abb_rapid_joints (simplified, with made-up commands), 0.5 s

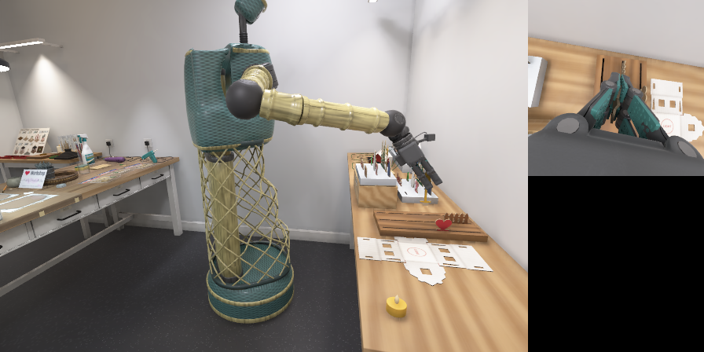R joints 107 119 61 110 51 52 47, 428 -883 149, 43 -38 -82, -67 -75 -1, 2. Torso joints 781. Base. Camera -343 -1543 434, 28 92 -27, 95 -31 -5
MoveAbsJ [106.6,118.6,60.8,109.8,51.2,52.2,47.3], v10, fine, tool0;
g_MoveTo 1.8;
Set_torso [780.8];
Set_base [0.0,0.0,0.0];

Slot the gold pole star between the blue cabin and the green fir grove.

MoveAbsJ [112.4,108.8,55.2,113.7,41.9,71.2,79.8], v200, fine, tool0;
g_MoveTo 0.0;
Set_base [-0.1,0.0,0.0];
